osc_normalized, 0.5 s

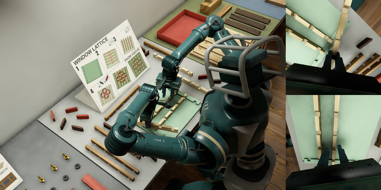R 365 -50 73, 0 1 -100, 97 26 0, 28. L 337 150 79, -1 1 -100, -37 93 1, 12. Base. Camera -140 805 1161, 41 -53 -74, -80 -60 -1

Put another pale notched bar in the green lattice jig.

[-0.036, -0.323, 0.026, -0.003, -0.010, 0.528, 0.50, -0.151, -0.288, 0.047, 0.017, -0.010, 0.561, 1.00, 0.000, 0.000, 0.000]
